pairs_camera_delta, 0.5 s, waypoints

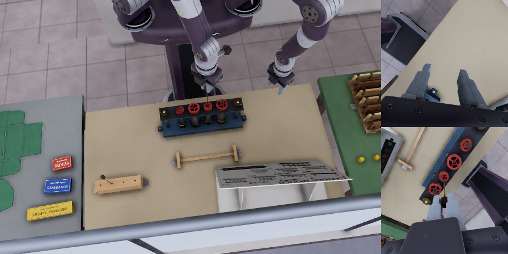R 59 -142 1212, 6 39 92, -78 -55 29, 13. L 348 -164 1400, 5 40 92, 61 72 -35, 50. Base. Camera 2162, -5 -40 -91

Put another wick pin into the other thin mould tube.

R: position x=+2 y=+35 z=+79 rotation rx=-0.1 ry=+0.1 rz=+0.0 grip=-13 | L: position x=+0 y=+0 z=+0 | base forward=+0 left=+0 turn_left=+0.0
